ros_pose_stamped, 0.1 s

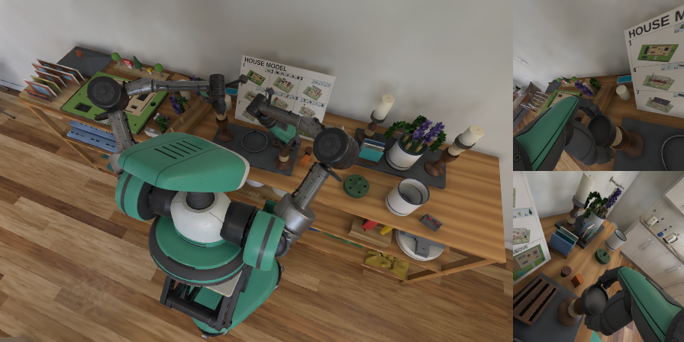R 471 -130 965, 1 0 -100, 8 -100 0, 52, tips 16 13 125, 23 81 125, 5 80 125, -10 43 56, -22 42 51. L 520 176 1014, 1 0 -100, -68 -74 0, 58, tips 15 -8 125, 23 -82 126, 6 -81 125, -10 -40 66, -21 -39 60. Base. Camera -127 -265 1815, 45 20 -87, 37 -93 -2
right_pose: {position: {x: 0.4715, y: -0.1297, z: 0.9651}, orientation: {x: 0.999, y: 0.041, z: 0.005, w: 0.000}}
right_gripper: {position: 0.0524}
right_thumb: {thumb_x: 0.0159, thumb_y: 0.0135, thumb_z: 0.1246}
right_index: {index_x: 0.0231, index_y: 0.0814, index_z: 0.1250}
right_middle: {middle_x: 0.0052, middle_y: 0.0804, middle_z: 0.1251}
right_ring: {ring_x: -0.0103, ring_y: 0.0430, ring_z: 0.0561}
right_little: {little_x: -0.0221, little_y: 0.0423, little_z: 0.0509}
left_pose: {position: {x: 0.5199, y: 0.1756, z: 1.0139}, orientation: {x: -0.932, y: 0.362, z: -0.004, w: 0.000}}
left_gripper: {position: 0.0581}
left_thumb: {thumb_x: 0.0151, thumb_y: -0.0080, thumb_z: 0.1247}
left_index: {index_x: 0.0234, index_y: -0.0817, index_z: 0.1256}
left_middle: {middle_x: 0.0061, middle_y: -0.0806, middle_z: 0.1254}
left_ring: {ring_x: -0.0098, ring_y: -0.0400, ring_z: 0.0659}
left_little: {little_x: -0.0211, little_y: -0.0388, little_z: 0.0597}
base: {forward: 0.0000, left: 0.0000, turn_left: 0.000}

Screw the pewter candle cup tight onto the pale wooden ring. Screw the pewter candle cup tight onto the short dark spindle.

right_pose: {position: {x: 0.4721, y: -0.1289, z: 0.9653}, orientation: {x: 0.999, y: 0.038, z: 0.005, w: 0.001}}
right_gripper: {position: 0.0371}
right_thumb: {thumb_x: 0.0224, thumb_y: 0.0405, thumb_z: 0.1195}
right_index: {index_x: 0.0209, index_y: 0.0668, index_z: 0.1231}
right_middle: {middle_x: 0.0060, middle_y: 0.0679, middle_z: 0.1227}
right_ring: {ring_x: -0.0105, ring_y: 0.0432, ring_z: 0.0561}
right_little: {little_x: -0.0218, little_y: 0.0423, little_z: 0.0507}
left_pose: {position: {x: 0.5205, y: 0.1757, z: 1.0136}, orientation: {x: -0.871, y: 0.491, z: -0.003, w: 0.000}}
left_gripper: {position: 0.0561}
left_thumb: {thumb_x: 0.0150, thumb_y: -0.0067, thumb_z: 0.1247}
left_index: {index_x: 0.0234, index_y: -0.0770, index_z: 0.1257}
left_middle: {middle_x: 0.0066, middle_y: -0.0781, middle_z: 0.1254}
left_ring: {ring_x: -0.0098, ring_y: -0.0402, ring_z: 0.0653}
left_little: {little_x: -0.0208, little_y: -0.0387, little_z: 0.0598}
base: {forward: 0.0001, left: 0.0000, turn_left: 0.000}
